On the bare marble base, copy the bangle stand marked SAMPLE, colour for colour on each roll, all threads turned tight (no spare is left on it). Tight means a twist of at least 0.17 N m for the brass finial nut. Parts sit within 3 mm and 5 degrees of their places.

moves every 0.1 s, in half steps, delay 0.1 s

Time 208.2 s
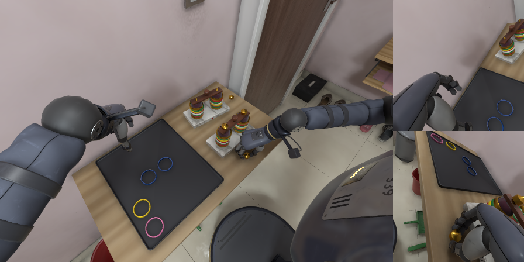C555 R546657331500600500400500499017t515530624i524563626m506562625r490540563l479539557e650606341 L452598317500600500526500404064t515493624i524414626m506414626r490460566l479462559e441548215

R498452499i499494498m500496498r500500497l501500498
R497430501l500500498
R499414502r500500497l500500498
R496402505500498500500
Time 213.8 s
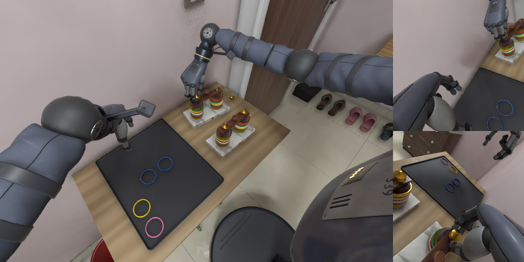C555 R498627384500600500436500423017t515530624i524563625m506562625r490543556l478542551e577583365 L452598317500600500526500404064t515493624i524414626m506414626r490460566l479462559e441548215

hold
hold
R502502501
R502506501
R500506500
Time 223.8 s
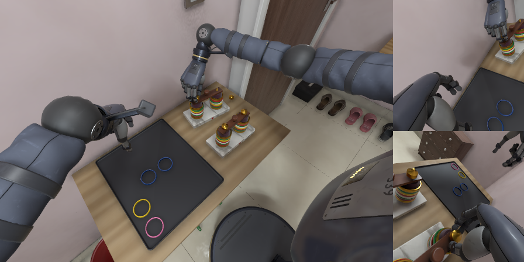C555 R498628383500600500448500414020t515528624i524563626m507564625r490540566l478539559e573579365 L452598317500600500526500404064t515493624i524414626m506414626r490460566l479462559e441547215

R502500501500504500500t501513497i499497499m499494498r500500497l501500497
R499500502500526500500
R499502502500550500500i500496499m500494498r500500497
R500502500500574500500r500500497l501501498
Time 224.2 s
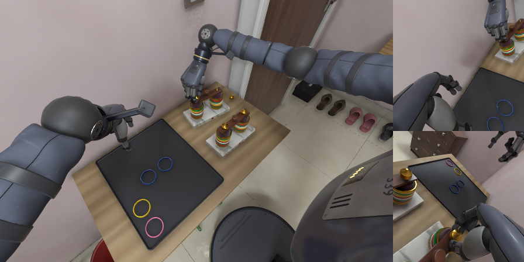C555 R498628384501600500437501422017t515531624i524563625m506564625r490540563l479539557e576581366 L452598317500600500526500404064t515493624i524414626m506414626r490460566l479462559e441547215

R500502500500590500500t500512497i499495499m500493498l501500498
R500500500500596500500t501513496i499494498m500492497r500500497l500500498
R500502500499596502500t501515496l500500498
R499502502499594502500r500501497l500500498
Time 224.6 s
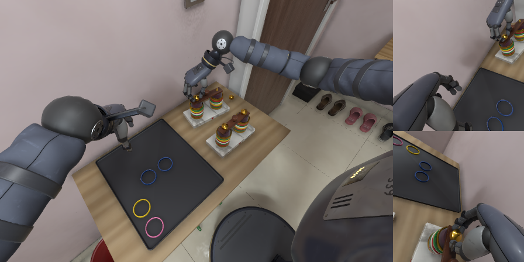C555 R498628383501600500402501478017t515531624i524563625m507563626r490540560l479540554e593590367 L452598317500600500526500404064t515493624i524414626m506414626r490460566l479462559e441547215

R499500502500594500500m499492497l500501498
R499502502500596500500r500501498
R499502502500598500500
R499502502500600500500
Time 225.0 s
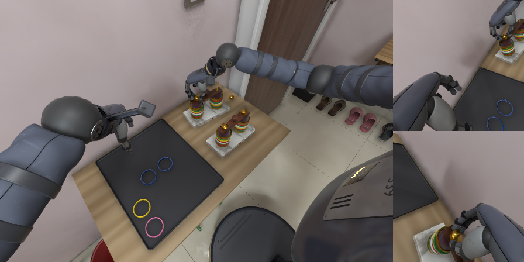C555 R498628383500600500412500547017t515531625i524563625m506563625r490541557l479541552e598595364 L452598317500600500526500404064t515493624i524414626m506414626r490460566l479462559e441547215

R498502504503600499500r499501499l500501499
R498500504503588499500
R501500503501570498500
R501500503501542498500r500502499e465498489
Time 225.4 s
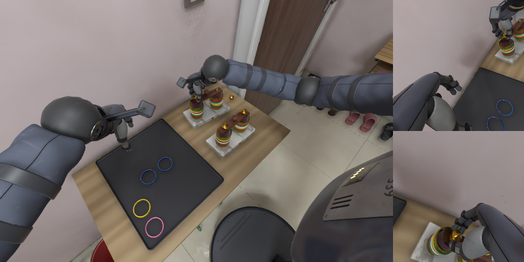C555 R498628383500600500462500592017t515531625i524562625m506563625r490542556l478542551e587601357 L452598317500600500526500404064t515493624i524414626m506414626r490460566l479462559e441547215

hold
hold
hold
R500500504498500499500t501513496i499496499m500494498
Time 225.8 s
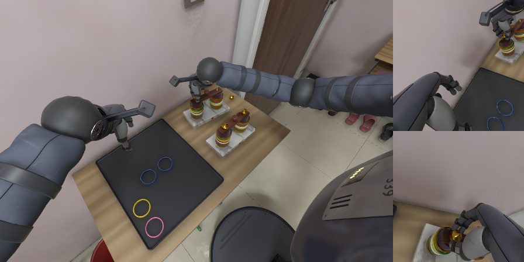C555 R498628383500600501473499596017t515531625i524562625m506563625r490543556l478542551e583600356 L452598317500600500526500404064t515493624i524414626m506414626r490460566l479462559e441548215

R500500504498496499500t500506499i500498500m500497499
R501500503500474500500t500499500i500501500m500501500
R501500503500450500500t500498500i500502500m500502500
R503500503498426499500t500498500i500504500m500504500
